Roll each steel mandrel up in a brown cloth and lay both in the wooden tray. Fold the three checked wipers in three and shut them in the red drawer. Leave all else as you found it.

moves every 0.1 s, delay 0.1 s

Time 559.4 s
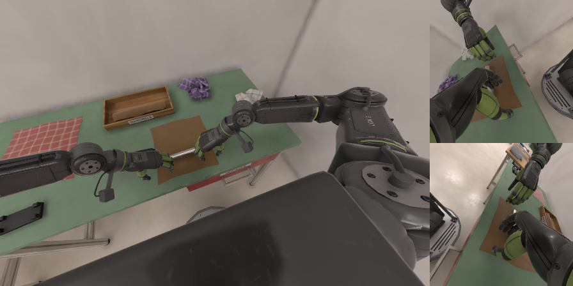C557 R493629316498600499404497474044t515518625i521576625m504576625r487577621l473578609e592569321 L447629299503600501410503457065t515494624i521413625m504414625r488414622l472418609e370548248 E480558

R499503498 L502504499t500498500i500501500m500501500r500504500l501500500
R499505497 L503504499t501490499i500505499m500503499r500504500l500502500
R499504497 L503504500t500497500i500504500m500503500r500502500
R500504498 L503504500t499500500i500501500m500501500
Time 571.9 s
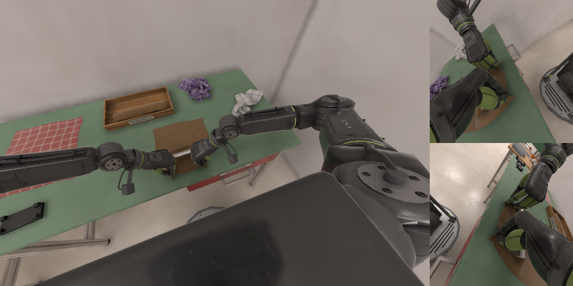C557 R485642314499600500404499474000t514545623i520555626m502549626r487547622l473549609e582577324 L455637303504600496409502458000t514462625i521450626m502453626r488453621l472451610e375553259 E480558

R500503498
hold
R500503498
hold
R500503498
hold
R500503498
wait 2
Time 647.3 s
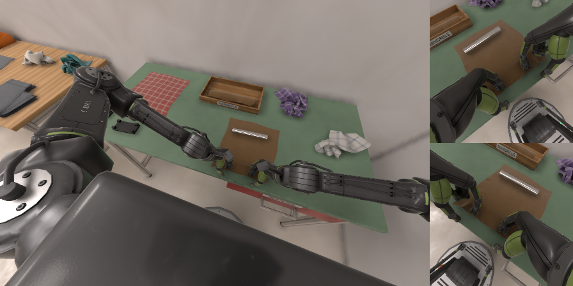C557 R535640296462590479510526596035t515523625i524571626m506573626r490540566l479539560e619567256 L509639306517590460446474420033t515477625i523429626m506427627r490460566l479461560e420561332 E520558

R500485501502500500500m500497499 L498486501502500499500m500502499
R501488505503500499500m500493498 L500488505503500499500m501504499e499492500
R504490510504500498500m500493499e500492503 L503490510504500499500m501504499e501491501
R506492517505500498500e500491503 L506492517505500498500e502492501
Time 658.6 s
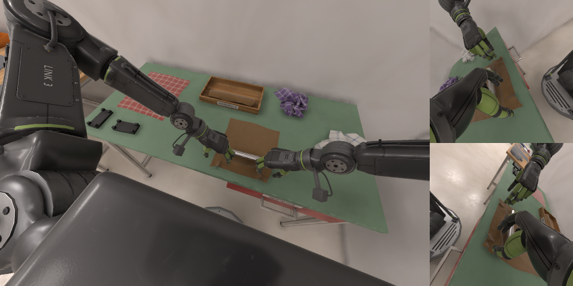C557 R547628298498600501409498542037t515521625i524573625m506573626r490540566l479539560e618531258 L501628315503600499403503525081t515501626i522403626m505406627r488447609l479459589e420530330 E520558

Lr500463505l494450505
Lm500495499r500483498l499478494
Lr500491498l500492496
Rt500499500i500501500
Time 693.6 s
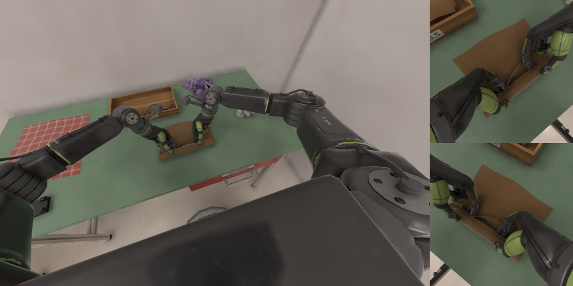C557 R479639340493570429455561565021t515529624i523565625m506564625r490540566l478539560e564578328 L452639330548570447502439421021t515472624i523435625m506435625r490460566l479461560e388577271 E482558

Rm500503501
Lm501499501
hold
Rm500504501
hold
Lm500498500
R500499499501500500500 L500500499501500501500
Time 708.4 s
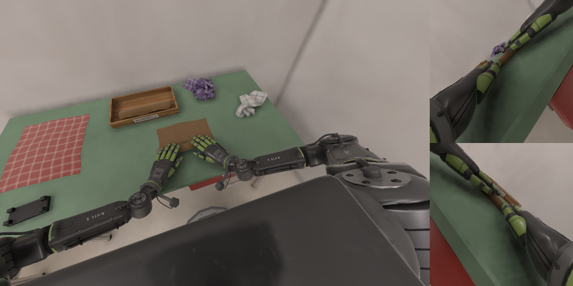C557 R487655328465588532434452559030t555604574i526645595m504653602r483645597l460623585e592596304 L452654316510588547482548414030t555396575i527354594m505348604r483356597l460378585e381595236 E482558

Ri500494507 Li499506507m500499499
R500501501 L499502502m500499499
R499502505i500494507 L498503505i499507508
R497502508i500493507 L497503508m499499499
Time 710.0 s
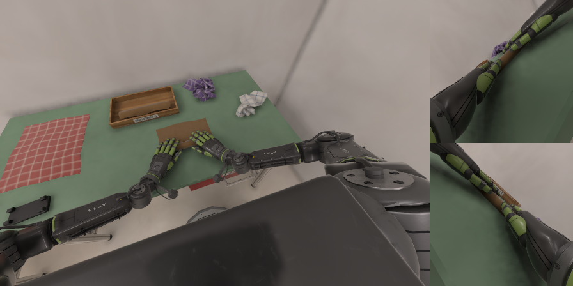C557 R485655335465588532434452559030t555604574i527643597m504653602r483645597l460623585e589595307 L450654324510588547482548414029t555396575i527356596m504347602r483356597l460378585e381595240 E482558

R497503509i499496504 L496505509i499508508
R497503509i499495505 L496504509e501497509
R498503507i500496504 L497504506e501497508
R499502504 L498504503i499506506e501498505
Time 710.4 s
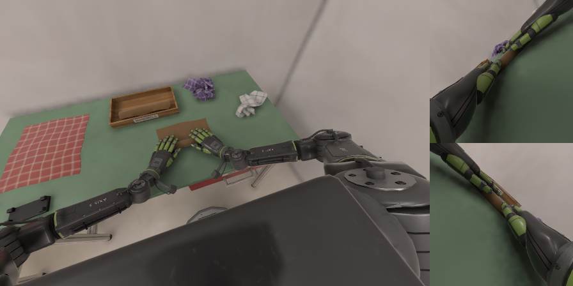C557 R484655339465588532434452558029t555604574i526643598m504653602r483645597l460623585e588595308 L449654327510588547482548414028t555396575i527358598m504347602r483356597l460378585e381594242 E482558

Ri500498503 Li499506506
hold
Ri500497503
R501502499 Li499505505
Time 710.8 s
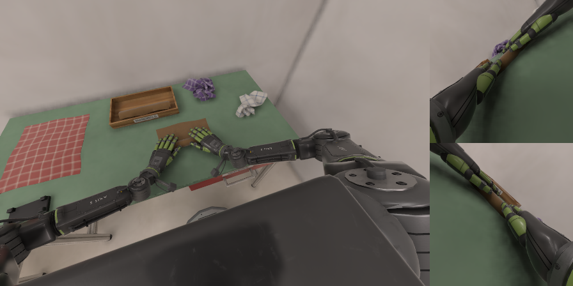C557 R483655340465588532434452559030t555604574i526644597m504653602r483645597l460623585e587595308 L448654329510588547482548414028t555396575i526359599m504347602r483356597l460378585e381594243 E482558

R501498499 Li500504505
R501493499
R500490499i500499501 Li500503504
R500489498i500502498 Li500504504
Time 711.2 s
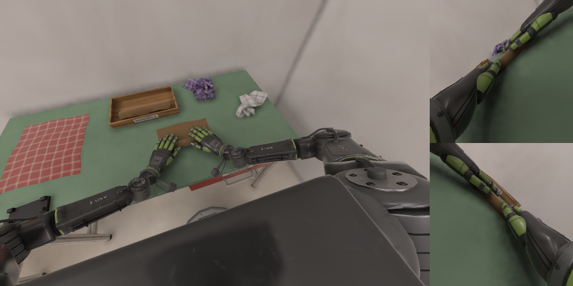C557 R484655340465588531434453559028t555604574i527641600m504653602r483645597l460623585e588594308 L448654329510588547482548414029t555396575i526358598m504347602r483356597l460378585e381594243 E482558

R502490493i500503497 Li500503504
R503491488e505494501 Li500504504
R504494485 Li500504504
R505496485i500501499 Li500505506
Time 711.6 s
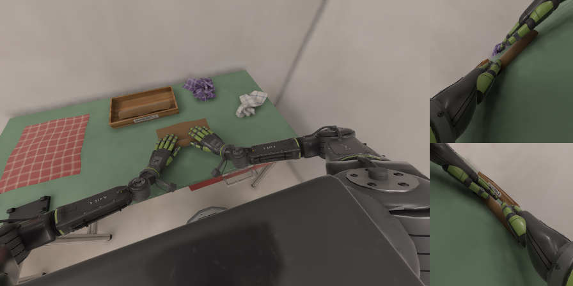C557 R484651337465588531434453559029t555604574i527643598m504653602r483645597l460623585e589592309 L448654329510588547482548414030t555396575i526356596m504347602r483356597l460378585e381594243 E482558

R506501484
R505503485 Li501505505
R503506489 Li501505505
R501507494 Li501505505
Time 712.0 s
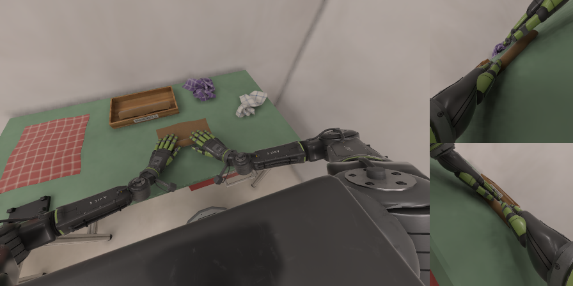C557 R486651331465588531434453559030t555604574i527644597m504653602r483645597l460623585e592593306 L448654329510588547482548414030t555396575i526356596m504347602r483356597l460378585e381594243 E482558

R501508497
R501508499
R500505499
Rm500499501
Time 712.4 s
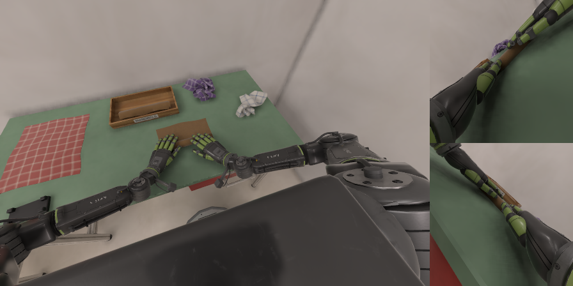C557 R487654330465588532434453559030t555604574i527644596m504654601r483645597l460623585e592595305 L448655329510588547482548414029t555396575i527357597m504347602r483356597l460378585e381594243 E482558

Ri500499501 Li500504505
Rm501498502
Rm501497502r500499501 L500502498
Rm501497503 L500499498
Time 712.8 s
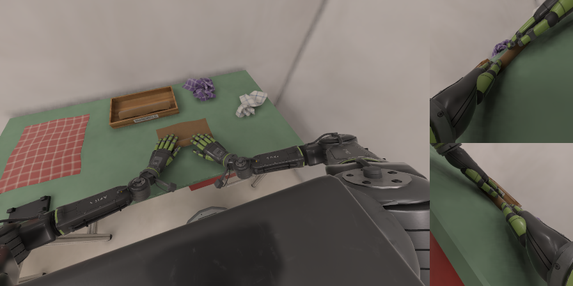C557 R487654330465588532434453559031t555604574i527644596m504655600r483645597l460623585e591596304 L448655329510588547482548414029t555396575i527356596m504347602r483356597l460378585e381594243 E482558

Ri500498501 L500495499
L500492499i499504504
Ri500499502m500497503 L500490498
R501501499i500499502m500497504 L502489493i500498497
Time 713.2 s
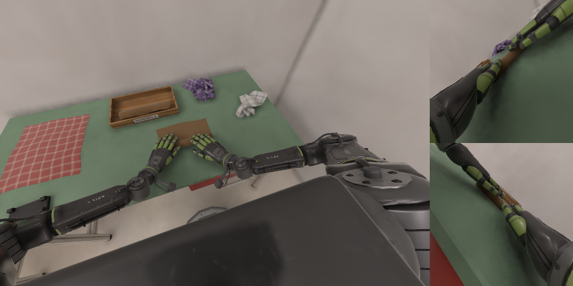C557 R487654329465588532434452559030t555604574i527643596m505654601r483645597l460623585e592596304 L448652328509588546482547413027t555396575i527361602m504347602r483356597l460378585e381593243 E482558

L504491489i500496496
L505493486i500496496
Ri499498502 L505496485i500498498
L506501484e499501495
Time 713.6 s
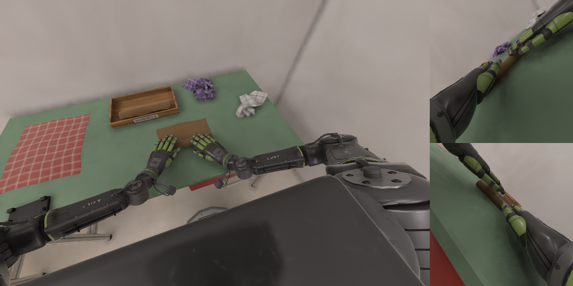C557 R487654329465588532434452558030t555604574i527644597m504654601r483645597l460623585e592596304 L449649324509589546482547413029t555396575i527357598m504347602r483356597l460378585e379592241 E482558

L506504485
Rm500497504 L504505489
L502507493
Rm500496504 L501508497
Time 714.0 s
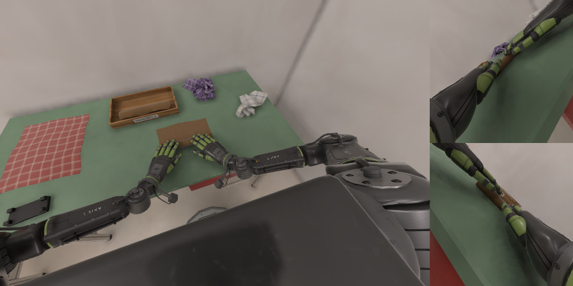C557 R487654329465588532434452558030t555604574i527643597m504654601r483645597l460623585e592596304 L451651318509588546482547413029t555396575i527357597m504347602r483356597l460378585e379593239 E482558

Rm500496504 L501508499
Rm500496504 L500506499
L500503499r500500501
Lm501502503r500501502
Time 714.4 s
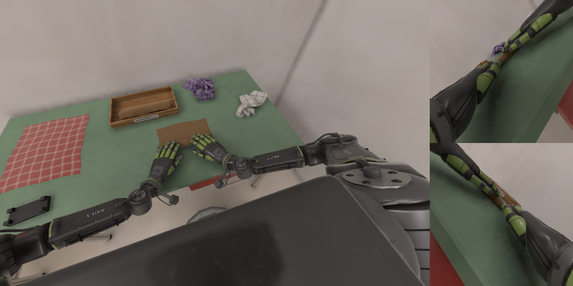C557 R487654330465588532434452558030t555604574i527643597m504654602r483645597l460623585e592596304 L451654318509588546482547414030t555396575i527356596m504345600r482354596l460377585e380595238 E482558

hold
Ri499499502 Lm501503504r500502503
R500502503 L499501502
R499501506 L498501505i500501501m501504504r500503503
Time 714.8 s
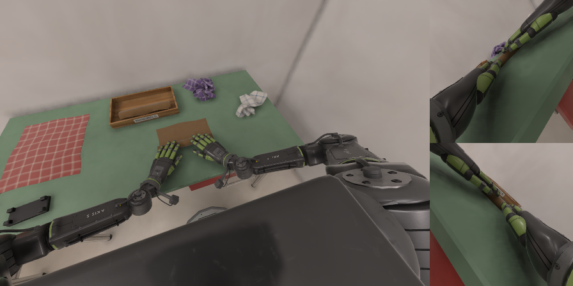C557 R487654330465588532434452558030t555604574i527644597m504654602r483644597l460623585e592596304 L451654318509588547482548414031t555396575i527356596m504345600r482354596l460377585e380595238 E482558

R498501508 L497502507
R498502509i499498502 L497502507m501504504
R498502508 L497502507i500502502
R498502507i499497504m501498502 L497502507
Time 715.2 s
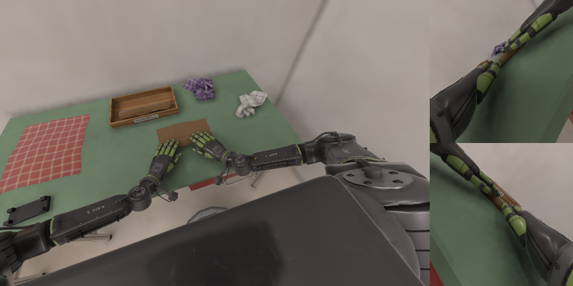C557 R486654333464588532434452558030t555604574i527645595m504652603r483644597l460623585e591595305 L450654321509588547482548414030t555396575i527355595m504347602r482356598l460377585e380594239 E482558

R498502508i499496504e495496507 L497502507i500503504
R498502508i499495505m501499501 L497502507i500504505r500499499
R499502505 Li500505506m500501502
Ri499494506m500502498
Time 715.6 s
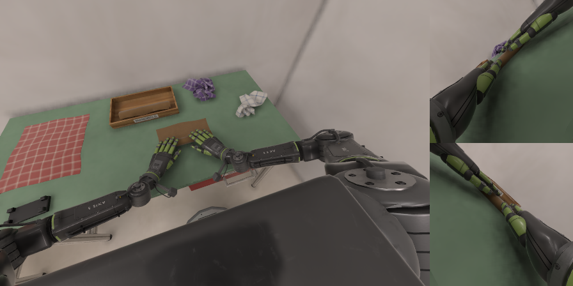C557 R484654336464588532434452558029t555604574i526645594m505651605r483644597l460623585e589595307 L449654325510588547482548414030t555396575i527354594m505348603r482356598l460377585e381594240 E482558

Ri500494507 Li499506507m500501501
Rm499502498
Ri500494508 L500502499i499506507
R500502502i500493508 L499503502i500507508
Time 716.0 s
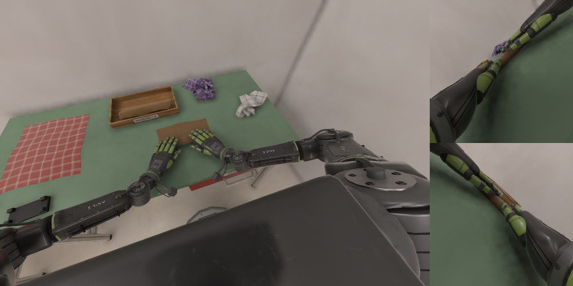C557 R484654336464588532434452558030t555604574i526645594m504653602r483644597l460623585e589595307 L449654325510588547482548414030t555396575i527355595m504348603r482355598l460377585e381594241 E482558

R499503505 L498503505i500507508m501500500
R499503507i500492508 L497503506m500499499
R499503507 L497503506i500508508
R499503507i500493508 L498504506i500508508e501497508
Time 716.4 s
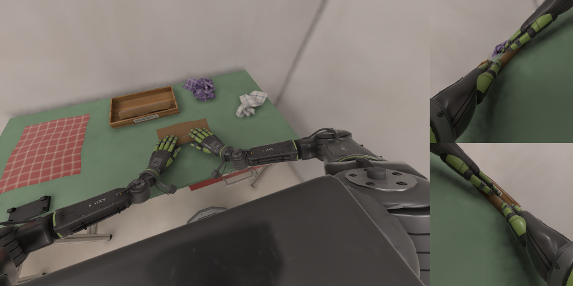C557 R484654339464588532435452558030t555604574i527644596m504653602r483644597l460623585e588595308 L448654327510588547482548414030t555396575i527355595m505348603r482355598l460377585e381594242 E482558

R499503507 L498504506i500508508m500499499
R499503507 L497504506i500508509
R499503506 L497504505
R499503503 L498503503i500508509
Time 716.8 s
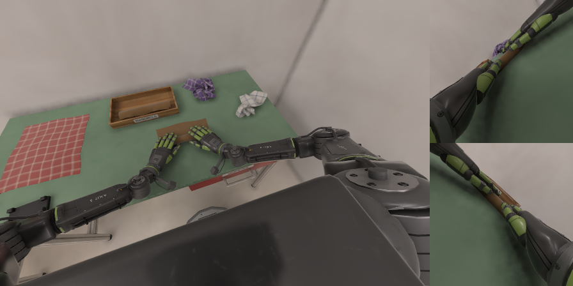C557 R482655342464588532434452558030t555604574i527643597m504653602r483644597l460623585e587595309 L447654331510588547482548414030t555396575i527356596m505347602r482355598l460377585e381594244 E482558

hold
R501502499
Ri500494506 Li500508508
hold
R500503501 L499504500
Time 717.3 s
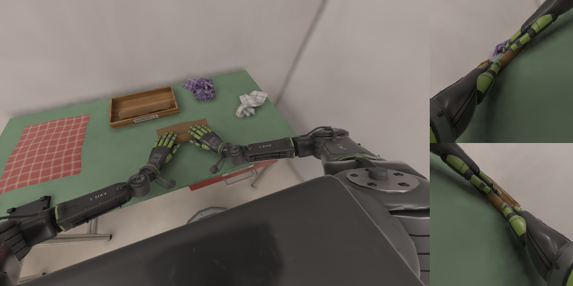C557 R482655343464588532435452559029t555604574i527642598m504653602r483644597l460623585e586595309 L447654332510588547482548414029t555396575i527357597m505347602r482355598l460377585e382593244 E482558

R499503505i500495505 L498505503
R499503507i500495504 L497504506
R499503507i500496504 L497504506
R499502507i500497503 L497504506
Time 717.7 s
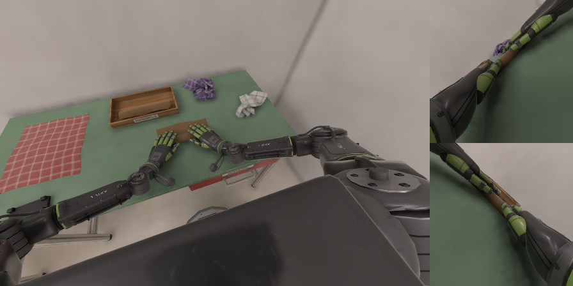C557 R481655345465588532434452559028t555604574i527641599m504653602r483644597l460623585e585595310 L446654334510588547482548414029t555396575i527358598m505347602r482355598l460377585e382593245 E482558

R498501507 L497504506i500506507
R498501507i500498503 L497504506i500506506
R498501507i500499502 L497504506i500506506
R499502504 L497503503
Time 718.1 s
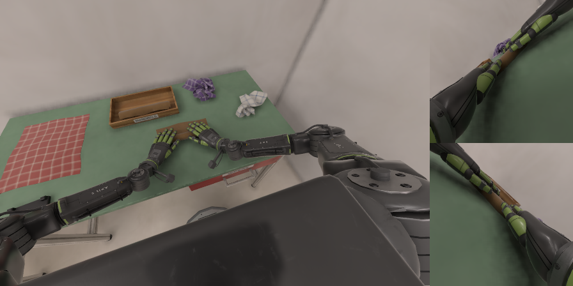C557 R481655348465588532434453559029t555604574i527641599m504653602r483644597l460623585e584594311 L445654337510588547482548414029t555396575i527358598m505347602r482355598l460377585e382593247 E482558

R500502501i500498502 L499503500i500504505
hold
Ri500498502 Li500504505
Ri500499501 Li500505505
R501497499e499495504 Li500505505
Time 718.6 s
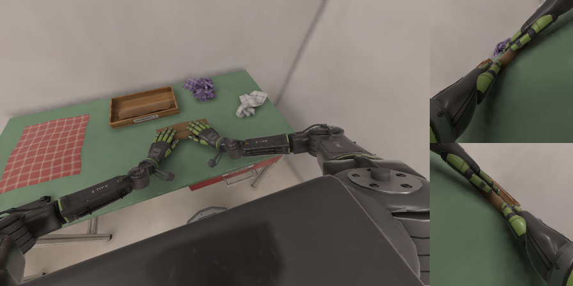C557 R480655349465588532434453559029t555604574i527642598m504653602r483644597l460623585e583594311 L445654338510588547482548414029t555396575i527357597m505347602r482355598l460377585e383593247 E482558

R501493499
R500490499 Li500504504
R500490497i500502498 Li500503504
R502490494
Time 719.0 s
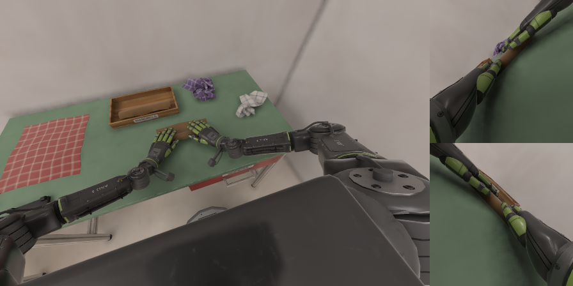C557 R480653349465588531434453559029t555604574i527641599m504653602r483644597l460623585e584592313 L445654338510588547482548414029t555396575i527358598m505347602r482355598l460377585e383593247 E482558

R504491490 Li500504504
R504493486
R505497484
R505500485
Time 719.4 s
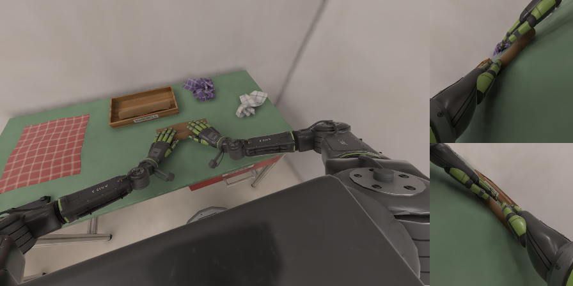C557 R482650345466588531434453559030t555604574i527643597m504653602r483644597l460623585e586591312 L445654338510588547482548414029t555396575i527357597m505347602r482355598l460377585e383593247 E482558

R505503485
R503505488e502502497 Li500503504
R502507493
R501508498
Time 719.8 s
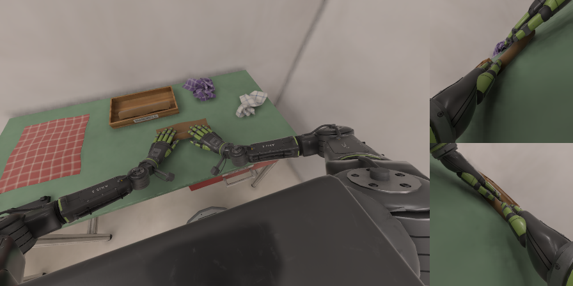C557 R484651339465588531434453559030t555604574i527643597m504653602r483644597l460623585e588592310 L445654338510588546482547414029t555396575i527357597m505347602r482355598l460377585e383593247 E482558

R500509498
R500506499
hold
hold
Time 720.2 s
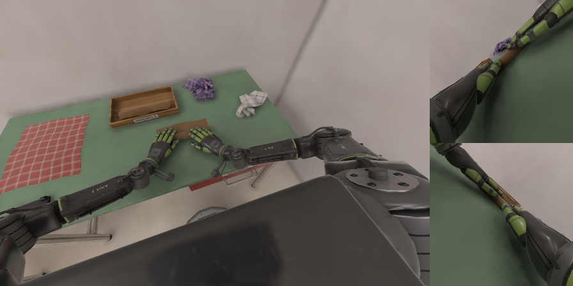C557 R484654339465588532434453559031t555604574i527644596m504655600r482645597l460623585e588594309 L445654338510588546482547414030t555396575i527356596m505347602r482355598l460377585e383593247 E482558

Rm501498502r500500501
hold
Rm501497503 L499499499i501505505
Ri500499501 L500495498
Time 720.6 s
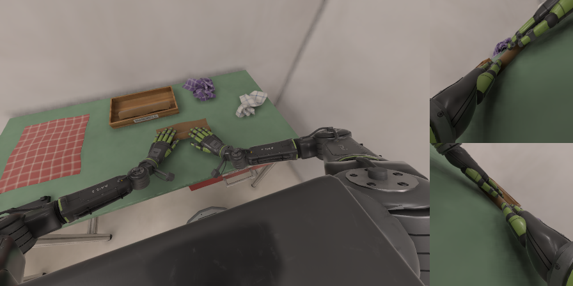C557 R484654339465588532434453559031t555604574i527644596m504655600r482646596l460623585e588594309 L445654338510588546482547414030t555396575i527356596m505347602r482355598l460377585e383593247 E482558

Rr500499501 L500492498
Rm501497504 L500490498i500501501e496492503
Rr500499501 L502490494i500498498e496492501
Rr500498501 L504491489i499496496
